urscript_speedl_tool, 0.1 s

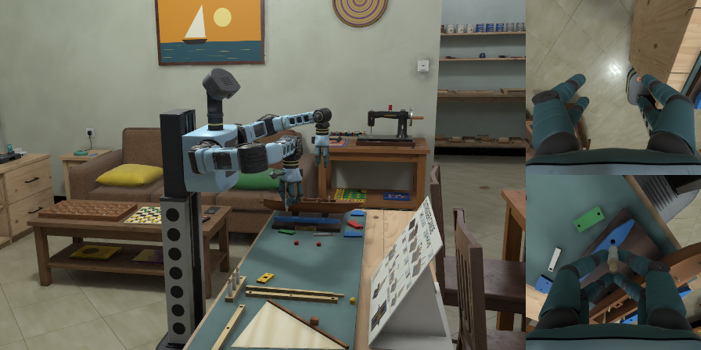R 96 575 2007, 0 100 -1, -53 1 85, 8, tips 19 -12 131, 19 12 131, -19 6 129, -19 -7 129. L 265 527 2475, 0 100 0, -20 0 -98, 74, tips 19 45 131, 19 -45 131, -19 -45 131, -19 45 131. Base. Camera 687, 0 23 97, 100 2 0

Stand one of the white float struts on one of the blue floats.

speedl(in_tool([0.000, 0.000, 0.000, 0.00, 0.00, 0.00]), a=5) # right
rq_move(255) # right
set_thumb([0.000, 0.000, 0.000]) # right
set_index([0.000, 0.000, 0.000]) # right
set_middle([0.000, 0.000, 0.000]) # right
set_ring([0.000, 0.000, 0.000]) # right
speedl(in_tool([0.000, 0.000, 0.000, 0.00, 0.00, 0.00]), a=5) # left
rq_move(85) # left
set_thumb([0.000, 0.000, 0.000]) # left
set_index([0.000, 0.000, 0.000]) # left
set_middle([0.000, 0.000, 0.000]) # left
set_ring([0.000, 0.000, 0.000]) # left
set_base([0.000, 0.000, 0.00])
